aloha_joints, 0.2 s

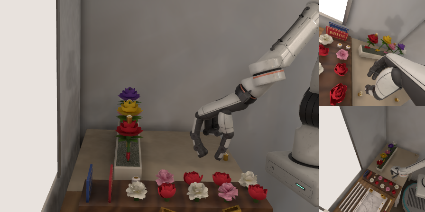R joints -24 -9 133 -64 63 85, 480 53 115, 1 -1 -100, 65 -76 1, 28, tips 22 42 177, 34 91 178, 9 92 178, -14 57 93, -31 55 85. Torso joints 430. Base. Camera 1029 1158 553, -32 -92 -24, -95 31 5
[-0.424, -0.151, 2.327, -1.111, 1.098, 1.488, 0.21, 0.022, 0.042, 0.177, 0.034, 0.091, 0.178, 0.009, 0.092, 0.178, -0.014, 0.057, 0.093, -0.031, 0.055, 0.085, 0.430, 0.000, 0.000, 0.000]

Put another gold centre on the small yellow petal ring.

[-0.483, -0.109, 2.392, -1.132, 1.081, 1.646, 0.21, 0.022, 0.042, 0.177, 0.034, 0.091, 0.178, 0.009, 0.092, 0.178, -0.014, 0.057, 0.093, -0.030, 0.055, 0.085, 0.430, 0.000, 0.000, 0.000]
